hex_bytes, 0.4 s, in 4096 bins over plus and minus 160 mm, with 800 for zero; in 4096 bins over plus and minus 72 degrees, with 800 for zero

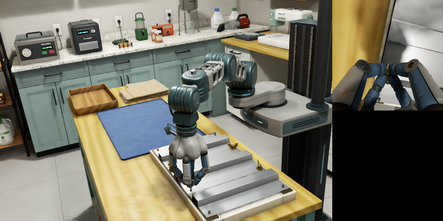R 20 572 844, 0 100 0, 98 0 -18, 8, tips 0 -13 158, 13 0 157, 0 14 157, -14 0 157. Base. Camera 650, -3 37 93, 100 9 0

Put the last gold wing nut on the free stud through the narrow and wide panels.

800802877800800800FFF8008008007F27F37FB800800800800800800800800800
